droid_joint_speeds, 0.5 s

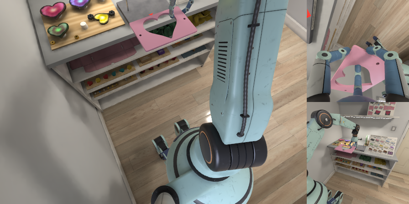R joints 20 30 72 6 73 156, 521 -180 1028, -4 6 -100, -100 -4 4, 47, tips 0 -28 146, 26 16 146, -30 18 146. Torso joints 250. Base. Head -27 69. Camera 21 185 1472, 33 -16 -93, -45 -89 0

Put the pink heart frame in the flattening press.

[0.00, -0.01, 0.02, 0.00, -0.01, 0.00, 0.78, 0.000, 0.000, 0.000, 0.000, 0.000, 0.000, 0.000, 0.000, 0.000, 0.000, 0.240, -0.030, 0.000, 0.00, 0.00]
